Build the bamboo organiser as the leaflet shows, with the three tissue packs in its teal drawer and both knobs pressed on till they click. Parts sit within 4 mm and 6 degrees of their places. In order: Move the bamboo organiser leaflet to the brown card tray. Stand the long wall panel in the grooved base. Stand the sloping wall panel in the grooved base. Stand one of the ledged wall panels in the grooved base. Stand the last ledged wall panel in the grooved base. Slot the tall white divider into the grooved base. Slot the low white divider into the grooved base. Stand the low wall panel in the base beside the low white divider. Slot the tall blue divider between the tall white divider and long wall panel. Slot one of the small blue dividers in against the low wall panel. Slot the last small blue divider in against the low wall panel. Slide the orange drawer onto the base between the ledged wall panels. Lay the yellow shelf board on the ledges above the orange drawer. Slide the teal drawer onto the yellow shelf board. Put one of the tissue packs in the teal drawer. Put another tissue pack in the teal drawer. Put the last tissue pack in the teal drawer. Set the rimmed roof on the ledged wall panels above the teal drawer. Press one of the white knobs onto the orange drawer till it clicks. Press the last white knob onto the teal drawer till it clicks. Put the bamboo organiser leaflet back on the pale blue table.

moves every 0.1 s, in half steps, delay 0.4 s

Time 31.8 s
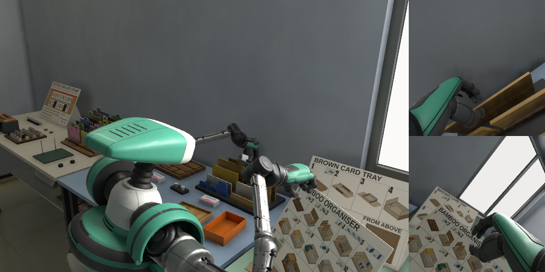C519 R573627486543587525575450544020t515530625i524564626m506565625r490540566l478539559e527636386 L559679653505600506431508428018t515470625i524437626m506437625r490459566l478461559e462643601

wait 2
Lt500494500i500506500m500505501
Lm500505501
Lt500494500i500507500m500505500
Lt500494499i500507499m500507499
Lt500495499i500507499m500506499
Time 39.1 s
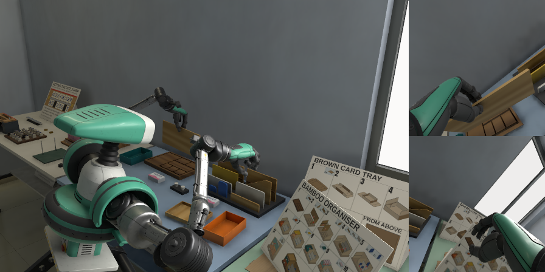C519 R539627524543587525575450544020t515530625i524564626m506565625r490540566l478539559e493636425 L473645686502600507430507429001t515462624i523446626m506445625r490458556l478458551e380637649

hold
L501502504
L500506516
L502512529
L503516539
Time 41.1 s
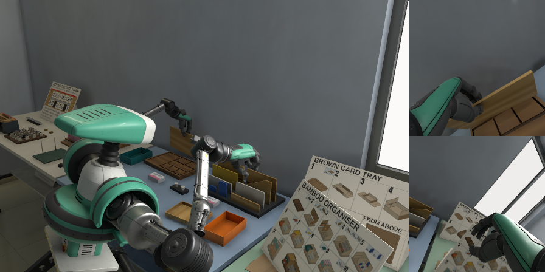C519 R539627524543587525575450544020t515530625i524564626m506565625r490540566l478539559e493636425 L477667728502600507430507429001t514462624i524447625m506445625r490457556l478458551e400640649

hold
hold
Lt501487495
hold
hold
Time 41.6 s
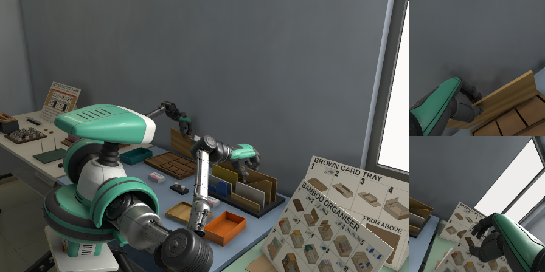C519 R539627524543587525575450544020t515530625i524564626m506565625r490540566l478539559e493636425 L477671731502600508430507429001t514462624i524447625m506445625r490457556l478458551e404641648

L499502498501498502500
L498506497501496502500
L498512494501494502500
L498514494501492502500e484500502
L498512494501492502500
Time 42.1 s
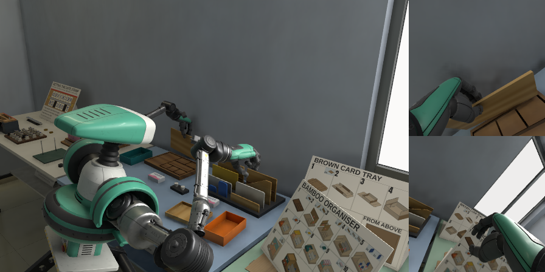C519 R539627524543587525575450544020t515530625i524564626m506565625r490540566l478539559e493636425 L477671731502600508430507429001t514462624i524447625m506445625r490457556l478458551e404641648

L499508496503494500500
L500504497501496502500
L499500498
Lt502487495m500507496
hold
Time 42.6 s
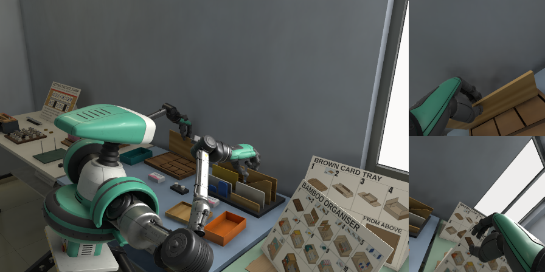C519 R539627524543587525575450544020t515530625i524564626m506565625r490540566l478539559e493636425 L477674730500600510434508425001t514463624i524447625m506445625r490457556l478458551e401641649

hold
hold
hold
L500496500502498499500
hold
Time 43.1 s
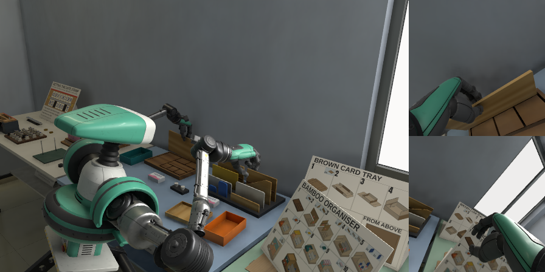C519 R539627524543587525575450544020t515530625i524564626m506565625r490540566l478539559e493636425 L477674730500599510435507425001t515463624i524447625m506446625r490457556l478458551e401642649

hold
hold
hold
hold
hold
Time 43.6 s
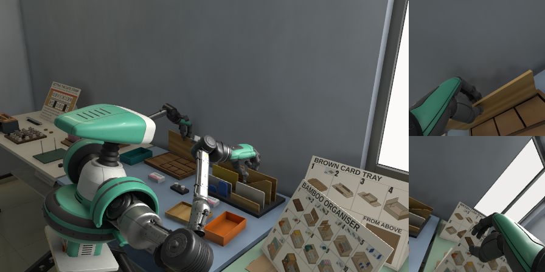C519 R539627524543587525575450544020t515530625i524564626m506565625r490540566l478539559e493636425 L477674730500599511435508424001t515463624i524447625m506446625r490457556l478458551e401642649

L500498500
L503498500498502501500
L503498500497504500500
hold
hold
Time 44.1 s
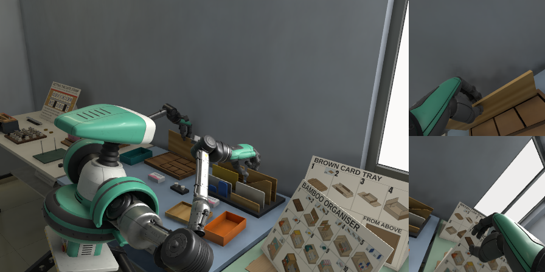C519 R539627524543587525575450544020t515530625i524564626m506565625r490540566l478539559e493636425 L477674730500599511435508424001t515463624i524447625m506446625r490457556l478458551e401642649

L500498500
Lt503486496m500506497
hold
hold
hold
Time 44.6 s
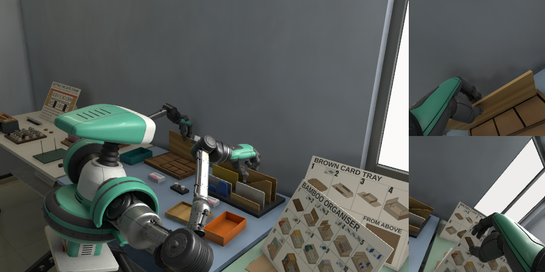C519 R539627524543587525575450544020t515530625i524564626m506565625r490540566l478539559e493636425 L477674731500600509434507425001t515463624i524447625m506446625r490457556l478458551e402642649

hold
L499498498
hold
L497498500
L497500500500502500500
hold
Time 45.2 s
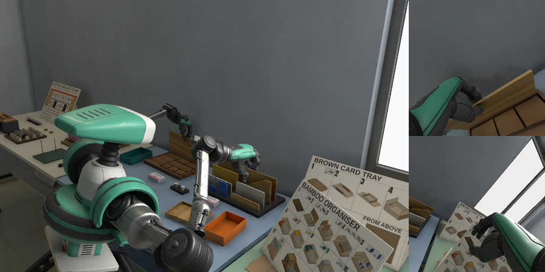C519 R539627524543587525575450544020t515530625i524564626m506565625r490540566l478539559e493636425 L477674731500600509434507425001t515463624i524447625m507446625r490457556l478458551e402642649

L499502498
L499502498
L499504498
L502504499
L502506499499500498500
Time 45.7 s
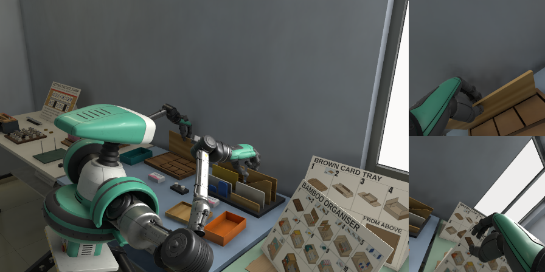C519 R539627524543587525575450544020t515530625i524564626m506565625r490540566l478539559e493636425 L477675731500600509434507426001t515463624i524447625m507446625r490457556l478458551e402642649

L500506500498500497500
L497506502496500495500
L495506504496500495500
L495508504498500497500
L494512505499500498500
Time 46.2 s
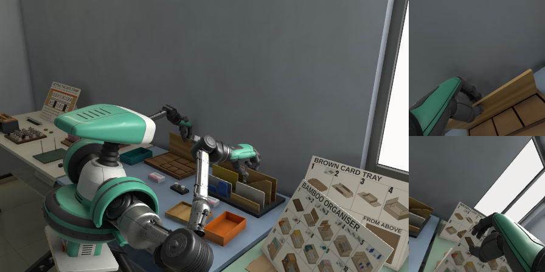C519 R539627524543587525575450544020t515530625i524564626m506565625r490540566l478539559e493636425 L477676730501600509434507426001t515463624i524447625m507446625r490457556l478458551e401642649

L498498501
hold
hold
hold
hold
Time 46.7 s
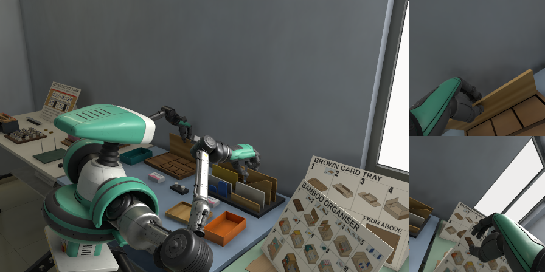C519 R539627524543587525575450544020t515530625i524564626m506565625r490540566l478539559e493636425 L477677731504600507434508426001t516463624i524447625m507446625r490457556l478458551e401643649

hold
L498492501501500502500
L497488500504500505500
L499484498505500506500
L500486497503500508500
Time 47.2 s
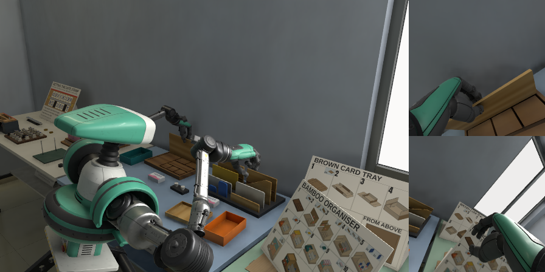C519 R539627524543587525575450544020t515530625i524564626m506565625r490540566l478539559e493636425 L477677731504600507434507426001t516463624i524447625m507446625r490457556l478458551e401643649

L502490499
hold
hold
hold
hold
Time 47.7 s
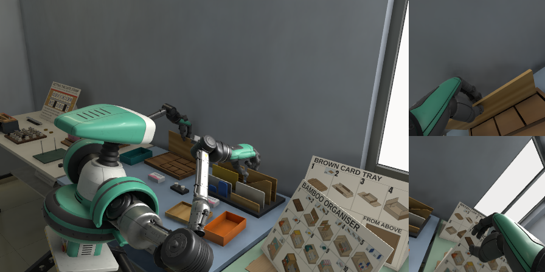C519 R539627524543587525575450544020t515530625i524564626m506565625r490540566l478539559e493636425 L476674731499600509433506426001t516463624i524447625m507446625r490457556l478458551e402642649

Lm499505498
hold
L502500499
L500502497
L500504497
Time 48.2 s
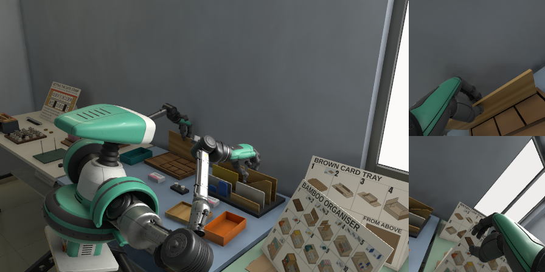C519 R539627524543587525575450544020t515530625i524564626m506565625r490540566l478539559e493636425 L476674731499600509433506426001t516463624i524447625m507446625r490457556l478458551e403642649

hold
L502504499
L503504498
L503506498499500498500
L499506498498500497500
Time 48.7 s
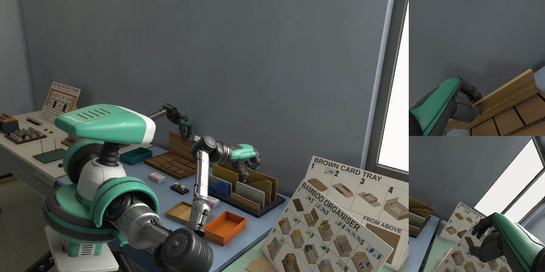C519 R539627524543587525575450544020t515530625i524564626m506565625r490540566l478539559e493636425 L477675731499600509433506426002t516463624i524447625m507445625r490457556l478458551e402642649

L496508501496500495500
L495508504496500495500
L494510505
L500498500500500500500
hold
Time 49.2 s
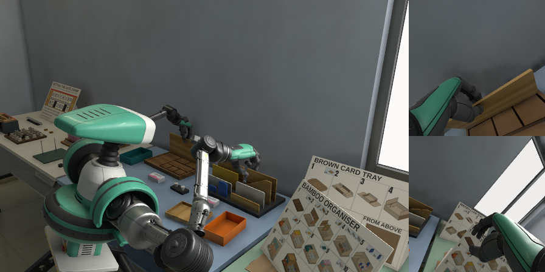C519 R539627524543587525575450544020t515530625i524564626m506565625r490540566l478539559e493636425 L477677730501600508433506426001t515463624i524447625m507445625r490457556l478458551e402643649

hold
hold
hold
hold
L498492501
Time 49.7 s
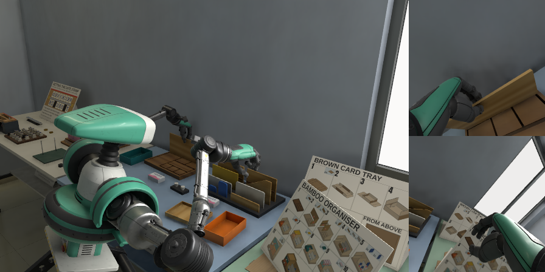C519 R539627524543587525575451544020t515530625i524564626m506565625r490540566l478539559e493636425 L477677731502600507433507426001t516463624i524447625m507445625r490457556l478458551e402643649

L498488501502500503500
L498484501504498505500
L499486498507498505500
hold
hold
hold
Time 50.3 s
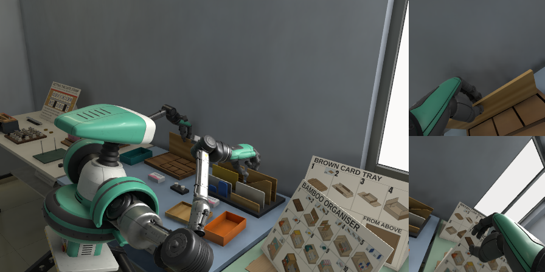C519 R539627524543587525575450544020t515530625i524564626m506565625r490540566l478539559e493636425 L477676731501600508434506426001t516463624i524447625m507445625r490457556l478458551e402643649

L502498499
hold
hold
hold
hold
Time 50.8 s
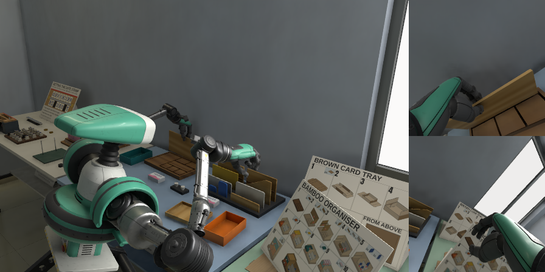C519 R539627524543587525575450544020t515530625i524564626m506565625r490540566l478539559e493636425 L476674731499599510434507425002t516463624i524447625m507445625r490457556l478458551e402642649

L499498498501500502500
hold
L500500497
hold
L500502500
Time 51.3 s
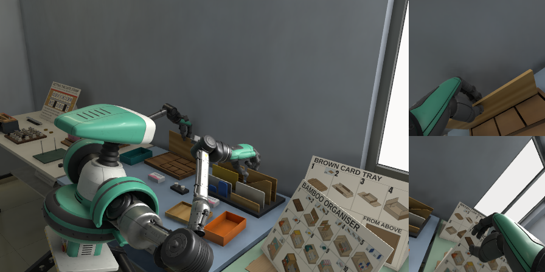C519 R539627524543587525575450544020t515530625i524564626m506565625r490540566l478539559e493636425 L477674731499599510434507425002t516463624i524447625m507445625r490457556l478458551e402642649

L500502500
L502504499
L502506496
L500506497497500500500
L497506500496500498500
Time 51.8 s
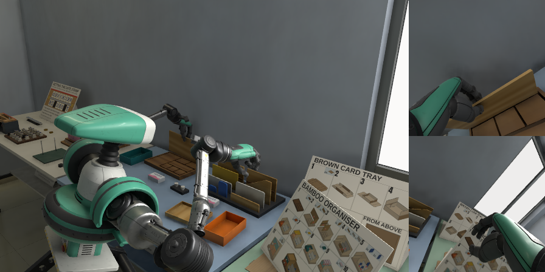C519 R539627524543587525575450544020t515530625i524564626m506565625r490540566l478539559e493636425 L477675731498599511434507425002t516463624i524447625m507445625r490457556l478458551e402642649

L497506502496500495500
L495508504496500495500
L495508504
L497508502498500497500
L498508501499500498500
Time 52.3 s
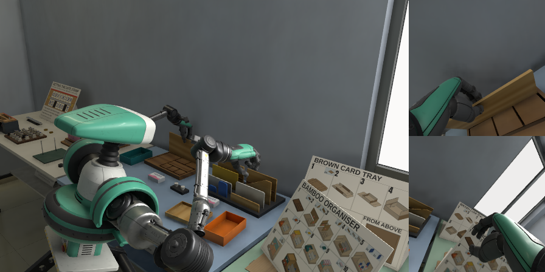C519 R539627524543587525575450544020t515530625i524564626m506565625r490540566l478539559e493636425 L477677730499600509434506425002t516463624i524447625m507445625r490457556l478458551e402643649

L498506501
hold
hold
hold
L499498498t501493498i499503499m499503499
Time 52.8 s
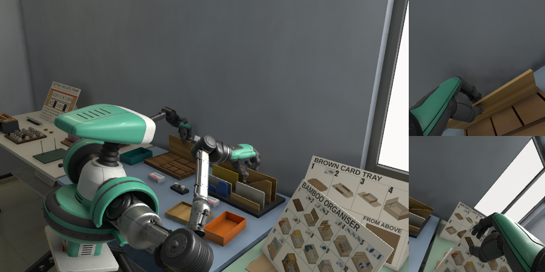C519 R539627524543587525575450544020t515530625i524564626m506565625r490540566l478539559e493636425 L476680731502600507434506425002t516463624i524447625m507445625r490457556l478458551e402644649

Lt500499500i500501500m500501500
Lt500501500i500499500m500499500
Lt500501500i500498500m500498500
Lt500502500i500498500m500497500
Lt500502500i500497500m500497500
Lt500506500i500492500m500494500r500501502l501502502
Lt500504500i499493500r500502506l500501503
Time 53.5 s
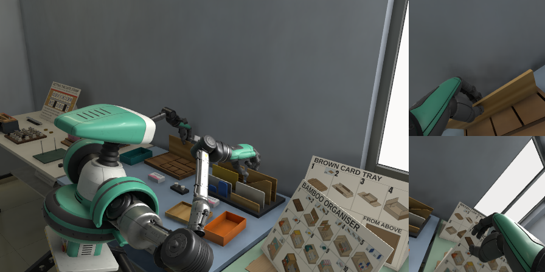C519 R539627524543587525575450544020t515530625i524564626m506565625r490540566l478539559e493636425 L476680731502600507434506425004t515464625i525446626m507445626r490457556l478458551e402644649

Lr500501505l501502506
hold
Lr500500502l500500503
Lr500500502l500500502
Lr500500502
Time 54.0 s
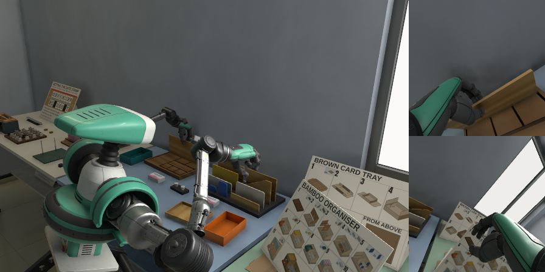C519 R539627524543587525575450544020t515530625i524564626m506565625r490540566l478539559e493636425 L476680731502600507434506425016t515469625i524438626m506438626r490459559l478460553e402644649

Lr500500502
Ll501500501
hold
Lr500501501
hold
Lr500501501
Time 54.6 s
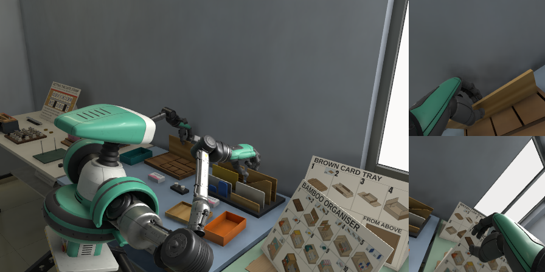C519 R539627524543587525575450544020t515530625i524564626m506565625r490540566l478539559e493636425 L476680731502600507434506425018t515470625i524437626m506437626r490459565l479461559e402644649

hold
L500492500
L500482500
L502466499
L505454493
L517448476
L531452458502500499500
L549468436
L562484418500502497500e491498502
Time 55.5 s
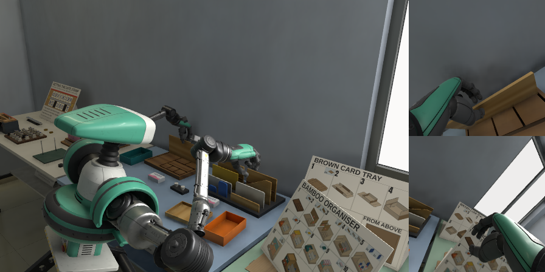C519 R539627524543587525575450544020t515530625i524564626m506565625r490540566l478539559e493636425 L476676731502600507434506425018t515470625i524437626m506437626r490460566l479461559e402643649

L575498405500502497500e497500500
L579504400502502496500e504500499
L581508396
L581506396502502496500
L579508397
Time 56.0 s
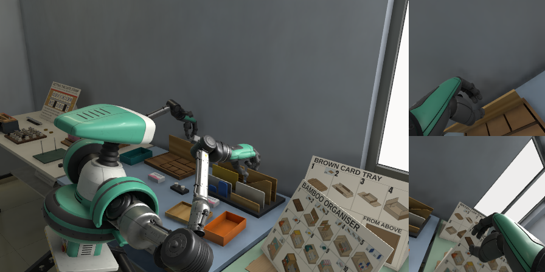C519 R539627524543587525575450544020t515530625i524564626m506565625r490540566l478539559e493636425 L486667719503600508434508425018t515470625i524437626m506437626r490460566l479461559e401641649

L579508397502500496500
L580506398e554496485
L580506398502502496500e558494483
L580504398e561494477
L579508397503502498500e567500472
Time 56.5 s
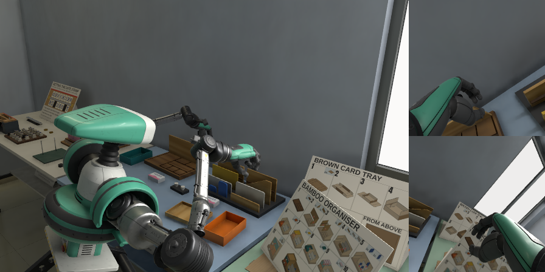C519 R539627524543587525575450544020t515530625i524564626m506565625r490540566l478539559e493636425 L506668693506599510433511426018t515470625i524437626m506437626r490460566l479461559e406642648

L580506398502502496500e571498467
L579506397502502496500
L579506397
L582506397502500496500
L582506397503502495500e577496436
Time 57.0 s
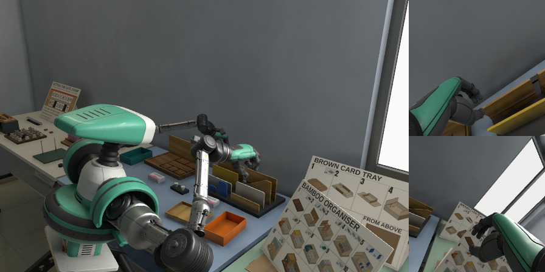C519 R539627524543587525575451544020t515530625i524564626m506565625r490540566l478539559e493636425 L527670668509599511433514427018t515470625i524437626m506437626r490460566l479461559e421641643

L580506398e575494428
L576506402502502496500e570494421
L569512410502500496500
L555512428
L540516448503500498500
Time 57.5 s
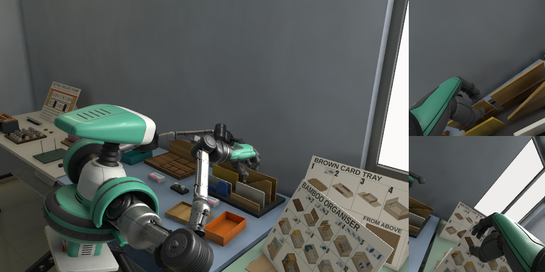C519 R539627524543587525575450544020t515530625i524564626m506565625r490540566l478539559e493636425 L547672642512598513433517428018t515470625i524437626m506437626r490460566l479461559e440641630

L523516471
L510514487
L503508498
hold
hold
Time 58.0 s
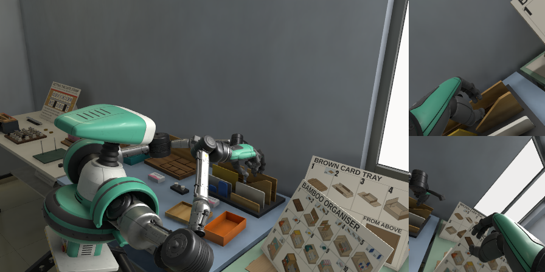C519 R540627524543587525575450544020t515530625i524564626m506565625r490540566l478539559e493636425 L563675621514598514433520429018t515470625i524437626m506437626r490460566l479461559e455641611

hold
hold
L499510498500502500500
L499524496502502499500
L498538494
L498542494502502499500
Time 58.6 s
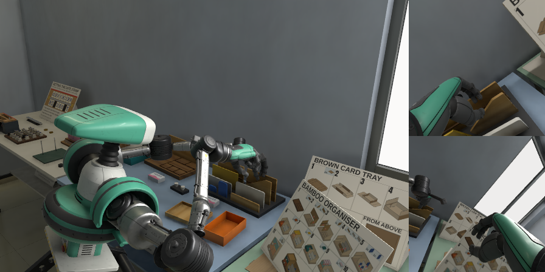C519 R539627524543587525575450544020t515530625i524564626m506565625r490540566l478539559e493636425 L565677620514598515433521429018t515470625i524437626m506437626r490460566l479461559e456642609

L498536497
L499524498
L500510500
hold
hold
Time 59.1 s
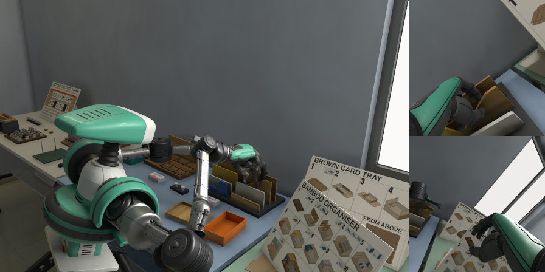C519 R540627524543587525575450544020t515530625i524564626m506565625r490540566l478539559e493636425 L565685619515598516432522430018t515470625i524437626m506437626r490460566l479461559e456645610

hold
Lt500493500i500506500m500506500
hold
Lt500493499i500507499m500506499
Lt500494499i500507499m500506499
Lt500496500i500506500m500506500
Lt500498499i499501499m500501499
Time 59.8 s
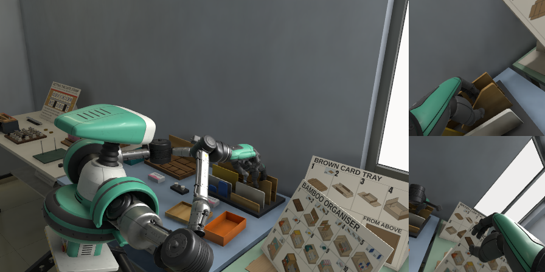C519 R539627524543587525575450544020t515530625i524564626m506565625r490540566l478539559e493636425 L565687619515598516432522430017t515470625i524437626m506437626r490460566l479461559e455647610

Lt501492497i499502498m499502498r500500499l500500499
Lt501486495i498504498m499504497r500500497l500500497
L500500500t501486495i499506498m499505497
Li499507497m500506497r500500497l501500497
Lm500507497r500500497
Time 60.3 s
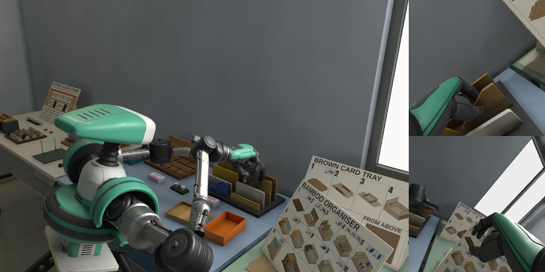C519 R539627524543587525575450544020t515530625i524564626m506565625r490540566l478539559e493636425 L565687619515598516432522430003t515464625i524445626m507445626r490460566l479461559e455647610

Ll501499498
Li498507498r500500497l500500498
hold
L500494500r500499497l500500498
L500490500
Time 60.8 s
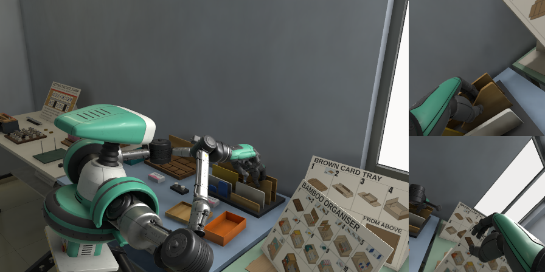C519 R539627524543587525575450544020t515530625i524564626m506565625r490540566l478539559e493636425 L565687619515598516432522430002t515461624i524445625m506445625r490460562l479461556e456647610

L500482500
L498474501t502487495r500499499l500499499
L498456501
L498440501e500466497
L500422500m499506497r500499499l500499499
L499408498
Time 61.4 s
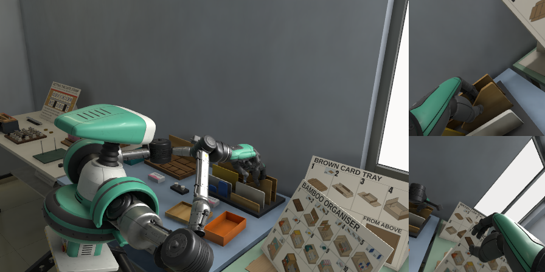C519 R540627524543587525575450544020t515530625i524564626m506565625r490540566l478539559e493636425 L565685619515598516432522430002t515462624i524445625m507445625r490459558l479460553e456646610

L496400501500498500500
L492398506500496500500r499499499
L482410516499490498500
L468428528498482497500
L451452541498474497500
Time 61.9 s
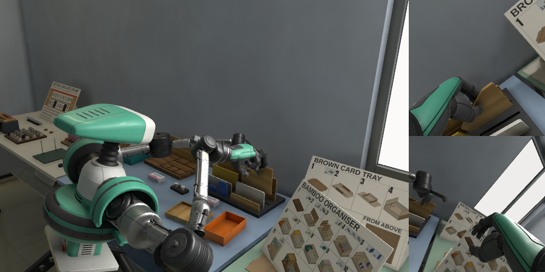C519 R539627524543587525575450544020t515530625i524564626m506565625r490540566l478539559e492636425 L565670619515598516432522430002t515462624i524445625m506445625r490458556l478459551e456638609

L437472555498466497500e472484548
L424492565495460497500e463492560
L416504571495454497500e454498562
L410510573495452497500
L409510575495450497500
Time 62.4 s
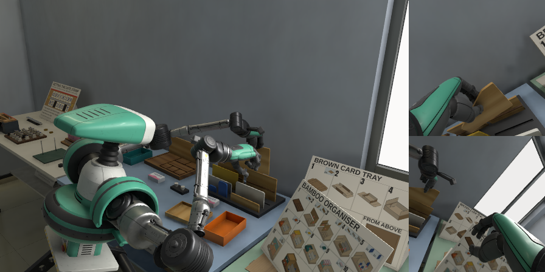C519 R539627524543587525575450544020t515530625i524564626m506565625r490540566l478539559e492636425 L558650624515598516441522422002t515462624i524445625m506445625r490457556l478458551e454630610

L409512575495450497500
L410514576495452497500
L411512575495452497500t501487496e455506540
L410512576495450497500
L410510576495450497500
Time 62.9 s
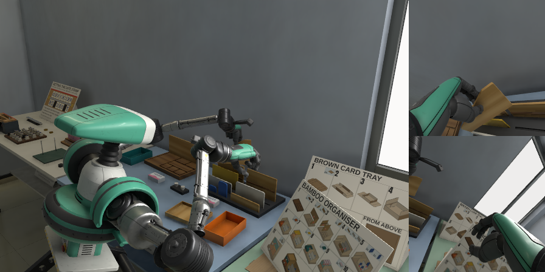C519 R539627524543587525575450544020t515530625i524564626m506565625r490540566l478539559e493636425 L540649639514598517471521407002t515462624i524445625m506445625r490457556l478458551e443630625

L411512575495452497500
L411512575495452497500e455498528
L410512576495450497500e455476523
L410510573495450497500e454468519
L413516571495454497500e455478518
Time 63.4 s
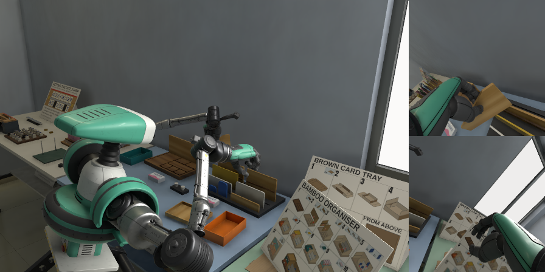C519 R539627524543587525575450544020t515530625i524564626m506565625r490540566l478539559e493636425 L515652660511598518517516403002t515462624i523445625m506445625r490457556l478458551e432632636

L424526562495460497500e464490516
L437540552496466498500e470504514
L456552538496474498500
L470558526499482498500
L483558514
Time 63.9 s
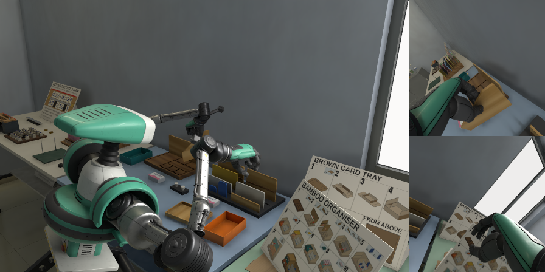C519 R539627524543587525575450544020t515530625i524564626m506565625r490540566l478539559e492636425 L493656679508598517556510418002t515462624i523445625m506445625r490457556l478458551e420629642

L491550505500496500500
L497536500
L499522498
L500508500
hold
